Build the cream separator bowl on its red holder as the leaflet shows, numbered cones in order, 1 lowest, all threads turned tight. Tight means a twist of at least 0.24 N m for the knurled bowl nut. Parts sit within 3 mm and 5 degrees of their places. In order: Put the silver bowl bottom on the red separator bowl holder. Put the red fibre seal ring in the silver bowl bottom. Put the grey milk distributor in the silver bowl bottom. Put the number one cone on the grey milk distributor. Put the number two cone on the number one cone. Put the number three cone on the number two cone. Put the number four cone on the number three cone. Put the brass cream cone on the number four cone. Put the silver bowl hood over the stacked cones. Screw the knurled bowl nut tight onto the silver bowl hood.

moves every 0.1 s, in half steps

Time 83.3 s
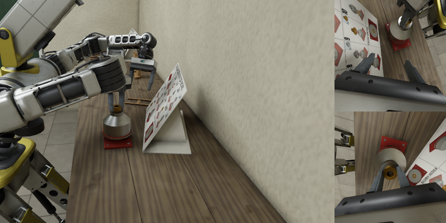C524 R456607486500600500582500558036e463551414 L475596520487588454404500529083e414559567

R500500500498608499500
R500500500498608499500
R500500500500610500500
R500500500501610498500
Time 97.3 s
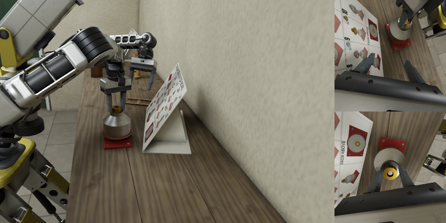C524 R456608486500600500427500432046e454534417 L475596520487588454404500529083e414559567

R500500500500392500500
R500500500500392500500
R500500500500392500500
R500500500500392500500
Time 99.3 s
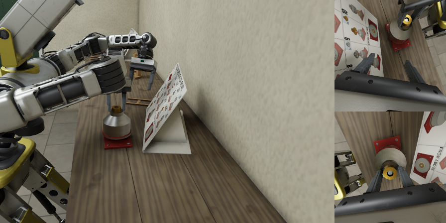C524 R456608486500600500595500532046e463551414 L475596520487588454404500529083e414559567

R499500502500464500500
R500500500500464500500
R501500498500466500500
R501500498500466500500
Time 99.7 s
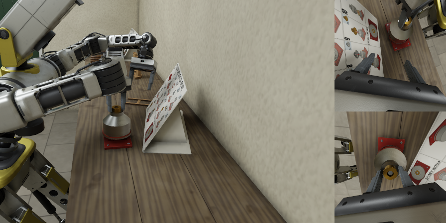C524 R456608486500600500583500556046e464552414 L475596520487588454404500529083e414559567

R500500500500464500500
R499500502500464500500
R499500502500460500500
R500500500499434502500
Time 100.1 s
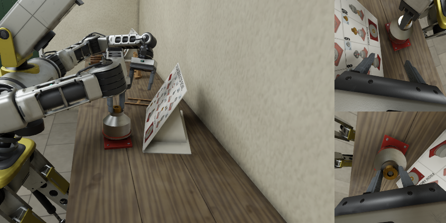C524 R456608486500600500561500579046e464554414 L475596520487588454404500529083e414559567

R500500500499406502500
R500502500500394500500
R500500500500392500500
R501500498500392500500
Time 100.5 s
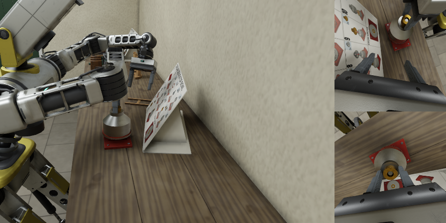C524 R456608486500600500486500599046e465557415 L475596520487588454404500529083e414559567

R500500500500392500500
R500500500500392500500
R500500500500398500500
R500500500500436500500
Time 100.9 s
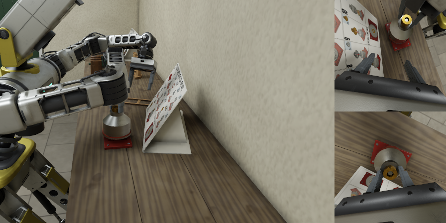C524 R456608486500600500422500563046e465559415 L475596520487588454404500529083e414559567

R500500500500476500500
R500500500500500500500
R500500500500506500500
hold
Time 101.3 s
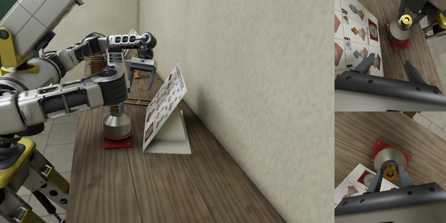C524 R456608486500600500421500561046e465559415 L475596520487588454404500529083e414559567

hold
hold
R500500500500472500500
R500500500500450500500
R500500500500462500500
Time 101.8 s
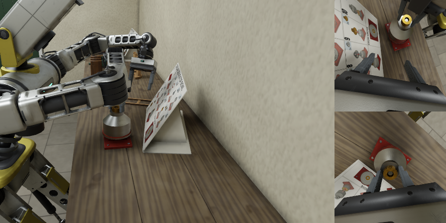C524 R456608486500600500411500545046e465560415 L475596520487588454404500529083e414559567

R500500500500492500479
R500500500500542500500
R500500500500586500500
R500500500500606500500
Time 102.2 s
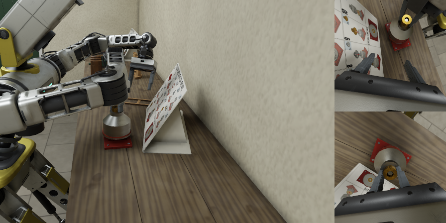C524 R456608486500600500426500567035e465559415 L475596520487588454404500529083e414559567

R502500501500604500500
R502500501500578500500
R500500500500552500500
R500500500500540500500
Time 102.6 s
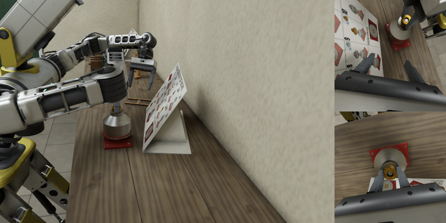C524 R456608486500600500476500597035e465558415 L475596520487588454404500529083e414559567

R500500500500536500500
R500500500500536500500
R502500501500536500500
R500500500500494500500
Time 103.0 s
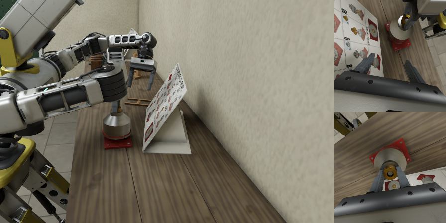C524 R456608486500600500504500600035e465557415 L475596520487588454404500529083e414559567

hold
hold
hold
hold
R500500500500528500500
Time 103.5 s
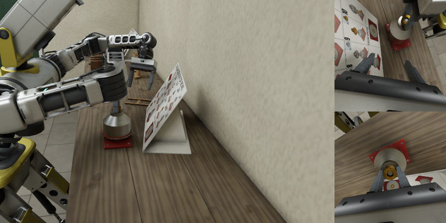C524 R456608486500600500495500600035e465557415 L475596520487588454404500529083e414559567

R500500500500552500500
R500500500500540500500
hold
hold
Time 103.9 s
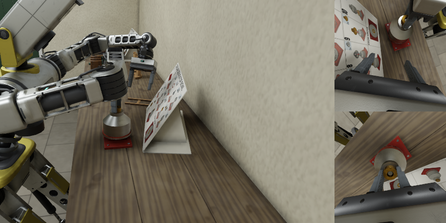C524 R456608486500600500520500598035e465556415 L475596520487588454404500529083e414559567

hold
R500500500500528500500
R500500500500552500500
R500500500500540500500
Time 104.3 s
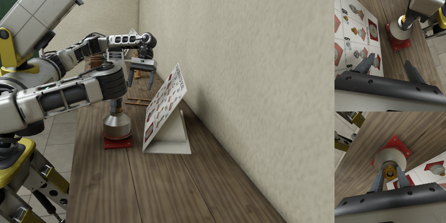C524 R456608486500600500539500592035e465556415 L475596520487588454404500529083e414559567

hold
hold
hold
R500500500500546500500
